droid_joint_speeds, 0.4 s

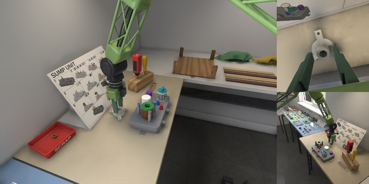R joints -4 55 98 0 27 -18, 900 62 33, 0 0 -100, 37 -93 0, 45. Torso joints 761. Camera 387 480 546, 56 -63 -53, -75 -66 -2

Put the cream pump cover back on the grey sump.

[0.00, 0.05, 0.00, 0.00, -0.04, 0.00, 0.57, 0.000]
